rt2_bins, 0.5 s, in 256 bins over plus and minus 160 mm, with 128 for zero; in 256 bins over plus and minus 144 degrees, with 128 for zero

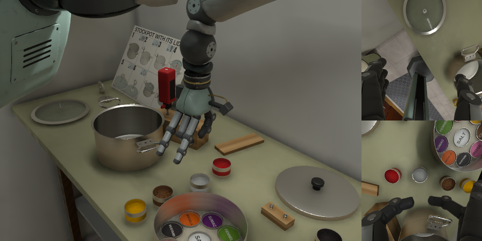R 355 -282 150, 0 0 -100, -94 34 -1, 23, tips 0 -22 129, 23 98 133, 0 18 130, -23 103 129. L 440 247 294, 0 1 -100, 41 -91 -1, 126, tips 0 76 145, 23 -74 147, 0 -74 147, -23 -74 147. Base. Camera -328 -488 588, 83 30 -47, 34 -94 0

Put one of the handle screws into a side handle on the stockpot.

0 117 36 102 128 129 142 219 128 128 128 128 129 128 128 128 128 128 128 128 128 128 128 128 128 128 0 128 128 128 128 128 128 128 128 128 128 128 128 128 128 128
